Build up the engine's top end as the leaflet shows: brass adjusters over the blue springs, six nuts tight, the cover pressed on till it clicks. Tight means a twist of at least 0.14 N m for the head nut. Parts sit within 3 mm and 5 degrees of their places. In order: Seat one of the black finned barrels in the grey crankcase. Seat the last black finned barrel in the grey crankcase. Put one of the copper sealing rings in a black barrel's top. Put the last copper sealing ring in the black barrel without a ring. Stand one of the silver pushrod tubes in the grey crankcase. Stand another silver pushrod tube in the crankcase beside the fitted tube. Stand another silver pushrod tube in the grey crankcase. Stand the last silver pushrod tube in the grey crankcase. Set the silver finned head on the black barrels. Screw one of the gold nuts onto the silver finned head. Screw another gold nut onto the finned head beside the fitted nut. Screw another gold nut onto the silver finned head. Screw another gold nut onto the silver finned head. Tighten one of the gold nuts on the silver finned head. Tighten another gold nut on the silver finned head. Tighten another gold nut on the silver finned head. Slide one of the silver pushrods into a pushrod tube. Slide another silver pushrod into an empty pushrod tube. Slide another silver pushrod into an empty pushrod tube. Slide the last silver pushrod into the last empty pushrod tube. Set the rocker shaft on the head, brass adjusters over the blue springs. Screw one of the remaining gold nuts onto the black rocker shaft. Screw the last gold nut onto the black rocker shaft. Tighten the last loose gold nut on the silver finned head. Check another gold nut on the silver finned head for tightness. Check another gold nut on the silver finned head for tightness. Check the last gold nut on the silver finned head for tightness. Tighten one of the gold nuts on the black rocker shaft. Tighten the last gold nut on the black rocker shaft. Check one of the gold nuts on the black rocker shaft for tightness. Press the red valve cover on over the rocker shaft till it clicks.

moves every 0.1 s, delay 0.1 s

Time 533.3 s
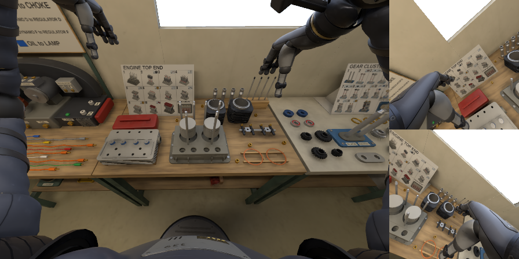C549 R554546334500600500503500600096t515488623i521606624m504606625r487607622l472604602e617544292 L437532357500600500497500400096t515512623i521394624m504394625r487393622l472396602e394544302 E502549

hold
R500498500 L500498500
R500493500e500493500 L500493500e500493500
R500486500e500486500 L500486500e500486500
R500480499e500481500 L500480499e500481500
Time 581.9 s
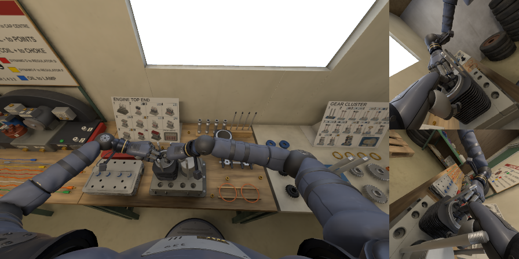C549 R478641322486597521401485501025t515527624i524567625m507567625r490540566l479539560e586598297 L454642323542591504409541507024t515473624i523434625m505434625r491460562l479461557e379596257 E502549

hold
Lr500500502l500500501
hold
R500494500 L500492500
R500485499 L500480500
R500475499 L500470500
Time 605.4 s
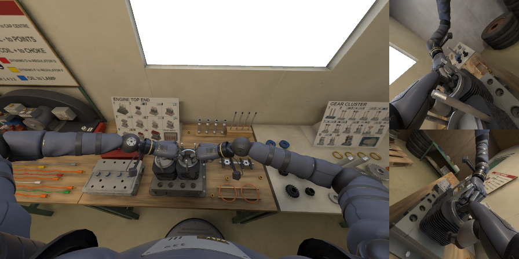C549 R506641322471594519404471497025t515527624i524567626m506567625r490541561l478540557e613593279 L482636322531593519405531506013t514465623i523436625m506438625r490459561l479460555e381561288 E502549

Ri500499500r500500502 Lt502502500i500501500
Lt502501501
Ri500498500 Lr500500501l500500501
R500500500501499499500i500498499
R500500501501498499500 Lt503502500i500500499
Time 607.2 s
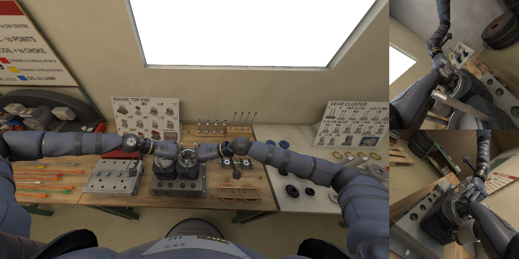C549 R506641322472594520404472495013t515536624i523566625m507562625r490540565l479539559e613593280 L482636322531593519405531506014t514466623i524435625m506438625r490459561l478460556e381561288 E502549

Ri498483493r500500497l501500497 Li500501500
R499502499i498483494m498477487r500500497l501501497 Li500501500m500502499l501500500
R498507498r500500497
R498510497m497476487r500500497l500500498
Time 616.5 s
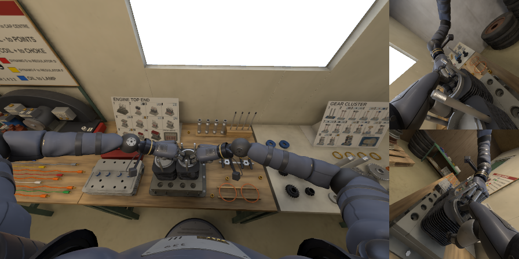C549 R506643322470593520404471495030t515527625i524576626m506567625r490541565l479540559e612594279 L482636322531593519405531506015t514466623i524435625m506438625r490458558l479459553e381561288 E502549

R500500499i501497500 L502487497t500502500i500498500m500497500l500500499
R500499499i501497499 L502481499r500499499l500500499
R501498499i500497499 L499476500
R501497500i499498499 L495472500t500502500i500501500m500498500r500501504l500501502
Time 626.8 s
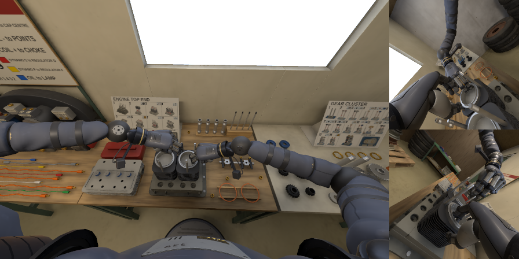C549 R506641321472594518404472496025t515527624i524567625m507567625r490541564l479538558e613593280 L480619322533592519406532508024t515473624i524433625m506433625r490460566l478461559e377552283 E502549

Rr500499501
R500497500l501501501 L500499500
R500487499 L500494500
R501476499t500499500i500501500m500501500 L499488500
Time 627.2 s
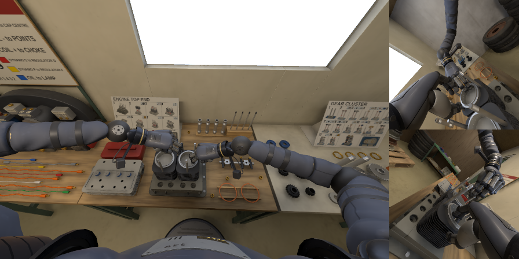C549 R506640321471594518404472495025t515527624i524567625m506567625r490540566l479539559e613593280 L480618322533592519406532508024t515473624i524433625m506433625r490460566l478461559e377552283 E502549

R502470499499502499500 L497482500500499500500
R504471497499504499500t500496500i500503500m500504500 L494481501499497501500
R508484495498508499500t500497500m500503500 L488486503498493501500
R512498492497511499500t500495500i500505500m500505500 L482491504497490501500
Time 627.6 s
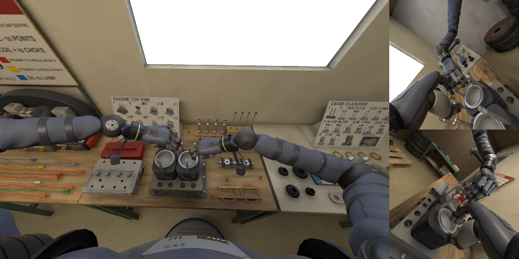C549 R507628320473594519404473500030t515524624i524569625m506570625r490540566l479539559e615589281 L478611322532593520405531504024t515473624i524433625m506433625r490460566l478461559e375548280 E502549

R514506491497513499500 L479494505496489502500
R513509491498513499500t500496500i500505500m500504500 L478494505496490502500
R513510491498513498500t500496500i500504500m500504500 L478495506497490502500
R514510492497513498500t500495500i500504500m500504500 L478496506497489502500e492503481
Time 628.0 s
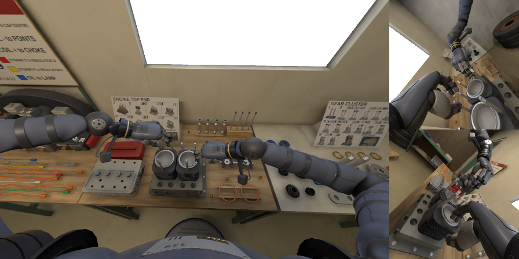C549 R513631317478596520405475519040t515520624i524575625m506575625r490540566l479539559e619589274 L468608324527594519405529488024t515473624i524433625m506433625r490460566l478461559e371545273 E502549

R514509492497513498500t500495500i500504500m500504500 L479495506496489502500e492502482
R513510491497512498500t500496500i500504500m500504500 L479495505496489502500
R513510491497512499500t500495500i500505500m500505500 L478494505497490502500
R514510491497513499500 L478495505497490502500
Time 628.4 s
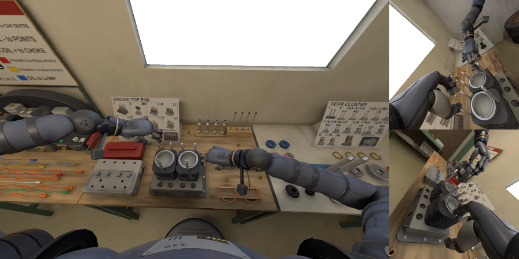C549 R520636313484597519410478538051t515514624i524580625m506580625r490540566l479539559e622592266 L459607327521596518408526471024t515473624i524433625m506433625r490460566l478461559e368546265 E502549

R513510492498513498500t500495500i500505500m500505500 L479495506497489502500
R513511492498513498500t500496500 L479495506496489502500
R513512492497513498500t500494500i500505500m500505500 L478495506496489502500
R513512492497513498500t500496500 L478495506497490502500
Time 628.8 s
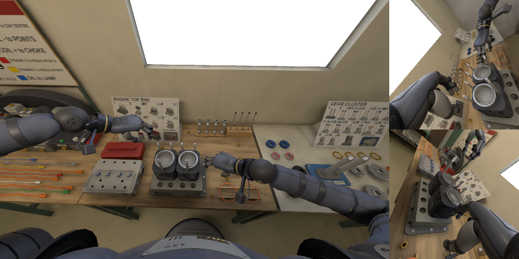C549 R526640310490598517419482556062t515508624i524585625m507585625r490540566l479539559e624595258 L449605329516597516413522455024t515473624i524433625m506433625r490460566l478461559e366547258 E502549

R513513492497512498500t500494500i500506500m500506500 L478495506497490502500
R513513492497512498500t500496500i500504500m500504500 L478495506496489502500
R513514492498513498500t500494500i500506500m500506500 L479495506496489502500
R513515492498513498500 L479495506497489502500
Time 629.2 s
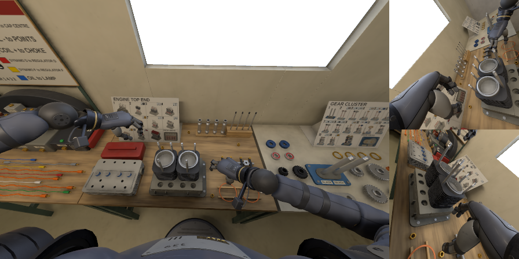C549 R532646306496599514431487571074t515502624i524592625m507592625r490540566l479539559e625597251 L439603332511599513421517441024t515473624i524433625m506433625r490460566l478461559e364549252 E502549

R513516492497513498500t500494500i499505500m500505500 L479495505497490502500
R512517492497513498500i499504500m500504500 L478495505496490502500
R512517492497512499500t500495500i500505500m500505500e499505489 L478495506496489503500
R512518493497512499500t500496500i500504500m500505500e499505489 L478495506497489503500
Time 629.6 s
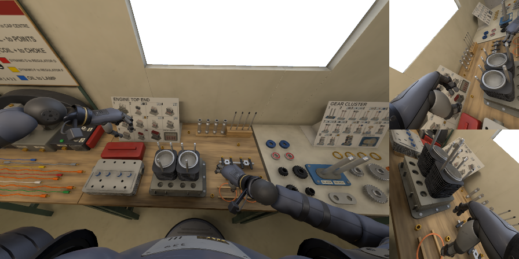C549 R537653303500599510446491583087t515495624i523598625m507598625r490540566l479539559e624600244 L430600334507599509431511428024t515473624i524433625m506433625r490460566l478461559e364550249 E502549

R513520493498513498500t501495500i500504500m500505500e496507488 L478495506497490502500
R512521493498513498500t501496499i500504499m500505500 L479494506496490502500
R511523493497512498500t500496499i500503499m500504500 L479495506496489502500
R509524494498510498500 L479495506497489502500
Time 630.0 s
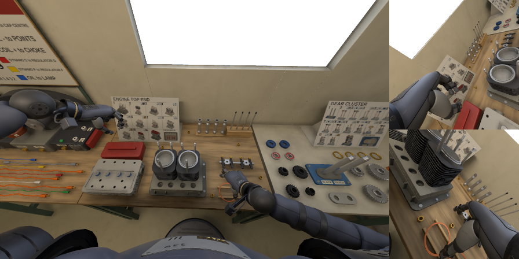C549 R543661299504600506462496592096t515490623i524603625m507604626r490540566l479539559e623602239 L420598336503600504443505418024t515473624i524433625m506433625r490460566l478461559e364551247 E502549

R506524496499506499500 L480496506497490502500
R503521499 L482496505497492502500
R500512500 L490497502498495501500
L497499501
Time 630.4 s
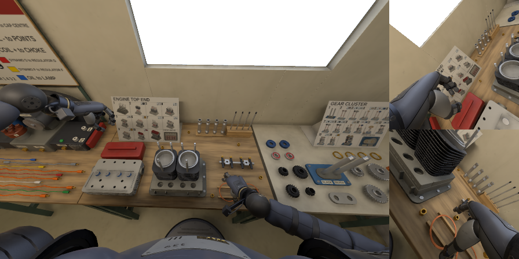C549 R545671298505600504469498595096t515488623i523602625m507606626r490540566l479539559e620606235 L412596338500600500455500411024t515473624i524433625m506433625r490460566l478461559e364550247 E502549

hold
hold
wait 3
R501508500
R501516500
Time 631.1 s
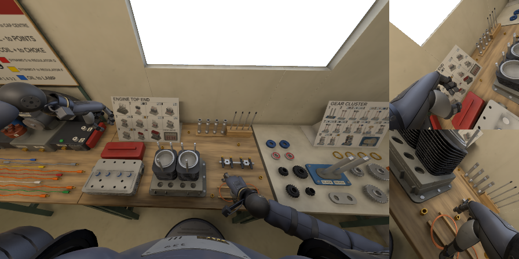C549 R545671298505600504469497595096t515488623i523602625m507606626r490540566l479539559e620606235 L412596338500600500456500410024t515473624i524433625m506433625r490460566l478461559e364550247 E502549

R501518499
R501515499
R500513500
R500512500
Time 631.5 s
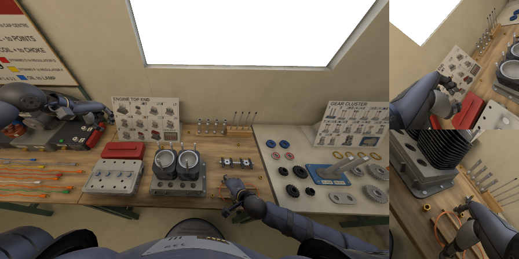C549 R545678298505600504469498595096t515488623i523602625m507606626r490540566l479539559e618608234 L412596338500600500456500410024t515473624i524433625m506433625r490460566l478461559e364550247 E502549

R500507499
hold
hold
Rt500504501i500498500m500496500
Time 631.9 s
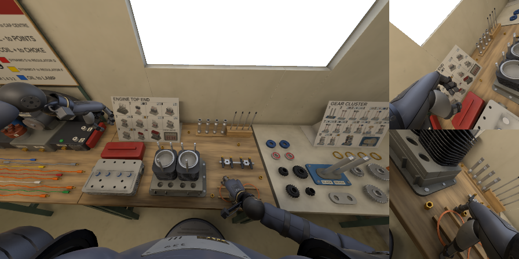C549 R545681298505600504469498595096t515488623i523602625m507606626r490540566l479539559e617609233 L412596338500600500456500410024t515473624i524433625m506433625r490460566l478461559e364550247 E502549

Rt500505501i500497500
Ri500499500m500496500
Ri500505499m500496500
Rm500495500
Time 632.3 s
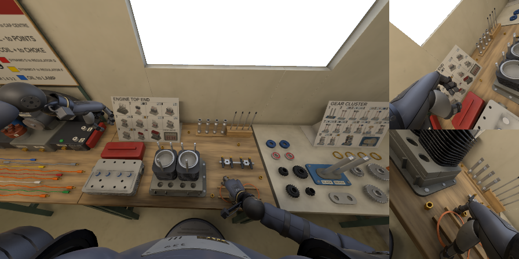C549 R545681298505600504469497595095t515490623i523599626m507601625r490540566l479539559e617609233 L412596338500600500456500410024t515473624i524433625m506433625r490460566l478461559e364550247 E502549

Rt500502501m500495500
Rm500495500
Rm500495500
Rt500505501i500501500m499500500
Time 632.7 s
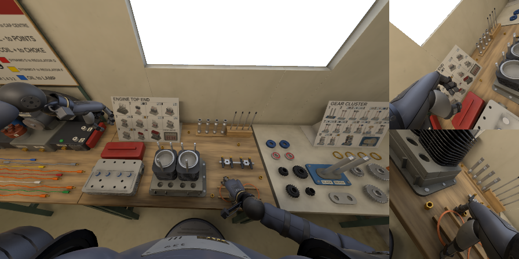C549 R545681298505600504469498595093t515491624i523602626m507596625r490540566l479539559e617609233 L412596338500600500456500410024t515473624i524433625m506433625r490460566l478461559e364550247 E502549

Rt500507502r500500498l500500499
Ri500499500m500501500r500500497l500500498
Rt500503501m501498500l500500498
Rm501497500r500501498l500501498
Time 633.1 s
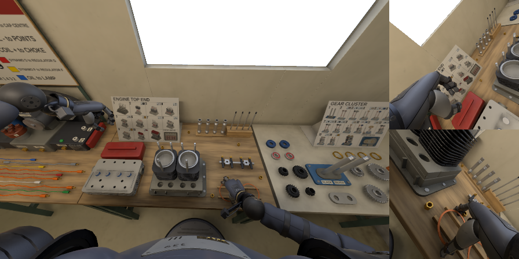C549 R545681298505600504469498595091t515494625i523603625m506597625r490540564l479539558e617609233 L412596338500600500456500410024t515473624i524433625m506433625r490460566l478461559e364550247 E502549

Rr500501498
Rm500498500
Rt500502500
Rt500501500i500500501m500499500r500500501
Rt500499500i500501500m500501500
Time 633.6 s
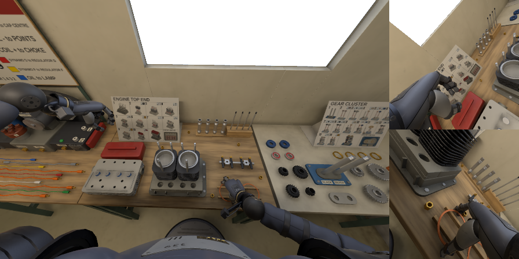C549 R545681298505600504469498595090t515494625i523602625m507596625r490541562l478540556e617609233 L412596338500600500456500410024t515473624i524433625m506433625r490460566l478461559e364550247 E502549

Rt500498499i500502499m500503500
Rt500497499i500503499m500504500
Rm500504500
Rm500504500
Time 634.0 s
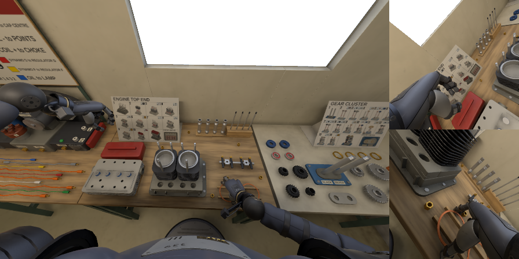C549 R545681298505600504469498595096t515491624i523604625m507599625r490541563l478540556e617609233 L412596338500600500456500410024t515473624i524433625m506433625r490460566l478461559e364550247 E502549

Rt500498500m500506500r500500502l500500501
Rl500500502
Rr500500502
hold
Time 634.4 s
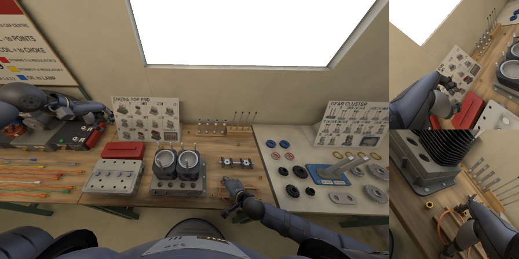C549 R545681298505600504469497595096t515488623i523606624m507606625r490541565l478540558e617609233 L412596338500600500456500410024t515473624i524433625m506433625r490460566l478461559e364550247 E502549

R500501500r500499501l500500501
hold
Rr500500501l501499501
Rt500506501i500496501m500496500l501499501
Ri500495501m500495500
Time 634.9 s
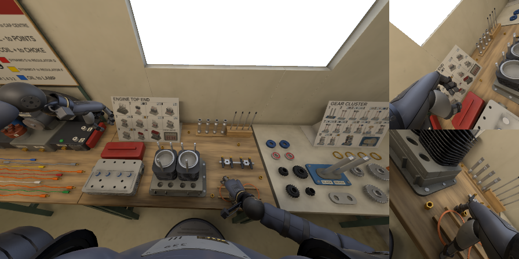C549 R545681298505600504469498595096t515488623i523606624m507606625r490540566l479539559e617609233 L412596338500600500456500410024t515473624i524433625m506433625r490460566l478461559e364550247 E502549

Rt500507501i500494501m500495500
Rt500501501i500499500m500495500
Rm500495500
Rm500495500
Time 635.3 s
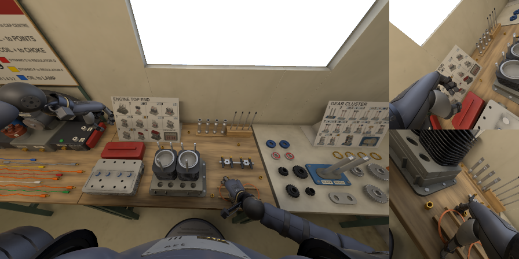C549 R545681298505600504469498595093t514492624i523602625m507599625r490540566l479539560e617609233 L412596338500600500456500410024t515473624i524433625m506433625r490460566l478461559e364550247 E502549

Rm499500500
Rt501504501i500497501m500499500r500500499l500500499
Rr500500497l500500498
Rt500504501l500500497
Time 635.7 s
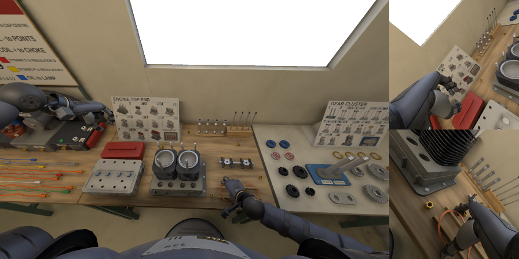C549 R545681298505600504469498595091t515492624i523600625m506597625r490540566l479539559e617609233 L412596338500600500456500410024t515473624i524433625m506433625r490460566l478461559e364550247 E502549

Rt500504501i500498500r500500497
Rr500501498l500501498
Rm500498500
R500498501
R500488501
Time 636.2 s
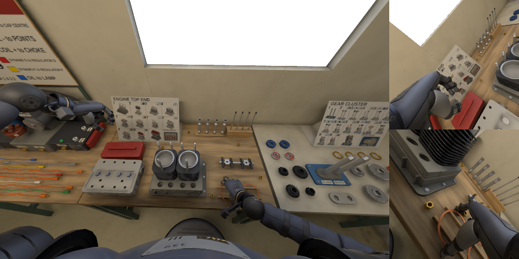C549 R545681298505600504469498595090t515493624i523599625m507596625r490541562l478540556e617609233 L412596338500600500456500410024t515473624i524433625m506433625r490460566l478461559e364550247 E502549

R499476503500499499500
R495465510500497499500e507492516
R490456519500494500500
R488452523500493500500
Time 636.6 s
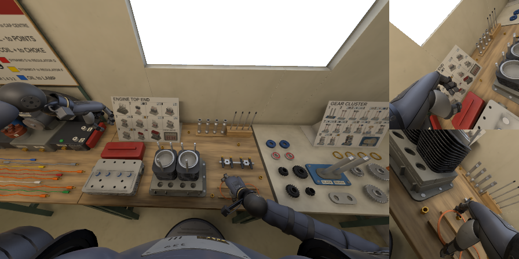C549 R544672300506600505467498594089t515493625i524600625m506596625r490541562l478540556e619607237 L412596338500600500456500410024t515473624i524433625m506433625r490460566l478461559e364550247 E502549

R487452524500493500500i500497501r500500499
R486451523500492500500
R486450522500492500500
R485450521500492500500
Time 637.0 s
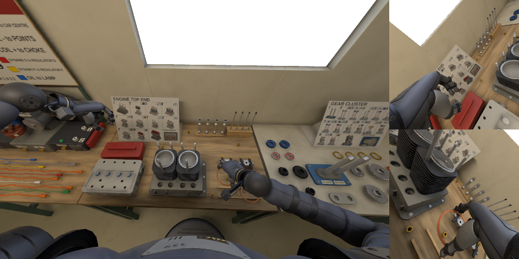C549 R539651310506600505457497590089t515493625i524599626m506596625r490541561l478540556e619605249 L412596338500600500456500410024t515473624i524433625m506433625r490460566l478461559e364550247 E502549

R483450519500493500500e490493540
R482450517500493500500
R480451516500492500500
R474453514500491500500
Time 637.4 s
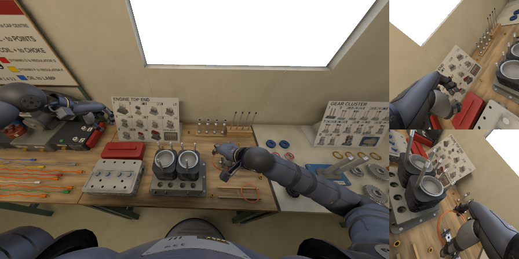C549 R532629318505600506447497585089t515493625i524599626m506596625r490541561l478540556e615602266 L412596338500600500456500410024t515473624i524433625m506433625r490460566l478461559e364550247 E502549

R467457512500491500500
R459467509500489500500
R452477506500488501500
R447486504500487501500
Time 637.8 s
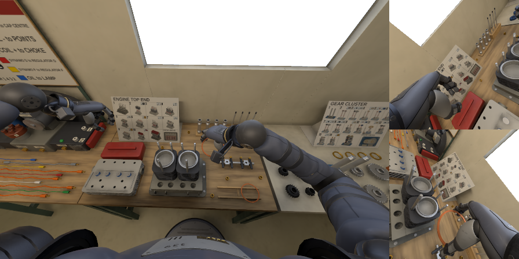C549 R518611323504600507435497576089t515493625i524599626m506596625r490541561l478540556e602599285 L412596338500600500456500410024t515473624i524433625m506433625r490460566l478461559e363550247 E502549

R445492502500487500500
R444496500500487500500
R444498500500487501500
R444500500501488501500
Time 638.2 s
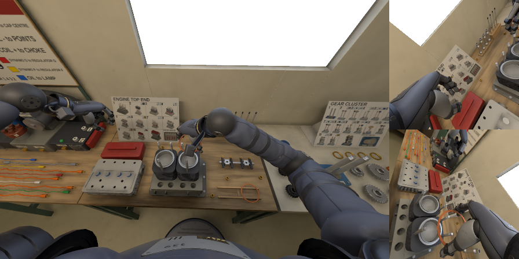C549 R494607324503600507422498562089t515493625i524599626m506596625r490541561l478540556e582598298 L412596338500600500456500410024t515473624i524433625m506433625r490460566l478461559e364550247 E502549

R446503500501488501500
R455511499500490501500
R467520499500492501500
R482528500
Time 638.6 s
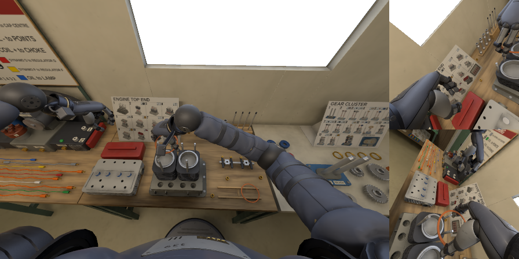C549 R471609324502600507412498547089t515493625i524599626m506596625r490541561l478540556e564597303 L412596338500600500456500410024t515473624i524433625m506433625r490460566l478461559e364550247 E502549

R495533500501499501500
R501535499
R502534500
R501532501
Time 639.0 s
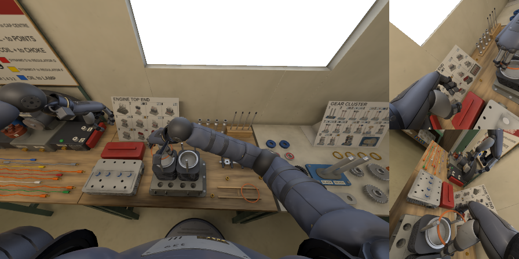C549 R466622324501600508410497544089t515493625i524599626m506596625r490541561l478540556e562602299 L412596338500600500456500410024t515473624i524433625m506433625r490460566l478461559e364550247 E502549

R500529500
R500517500
R501505500t501503501
hold
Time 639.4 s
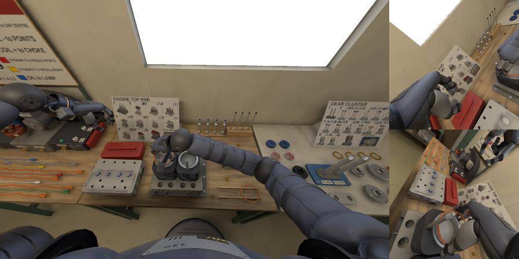C549 R466633324501600508410497544089t515493625i524599626m506596625r490541561l478540556e564607295 L412596338500600500456500410024t515473624i524433625m506433625r490460566l478461559e364550247 E502549

hold
hold
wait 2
R499506500494500499500
R499512500490500499500e496498503
